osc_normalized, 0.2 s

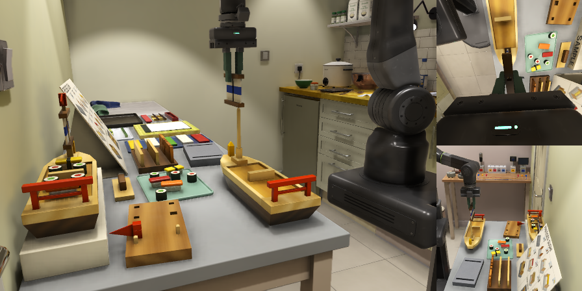R 277 358 285, 0 0 -100, 10 99 0, 16. Base. Camera -535 784 337, 88 -41 -25, -43 -90 -3

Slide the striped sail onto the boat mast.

[-0.006, -0.051, -0.013, 0.000, 0.000, 0.000, 1.00, 0.000, 0.000, 0.000]
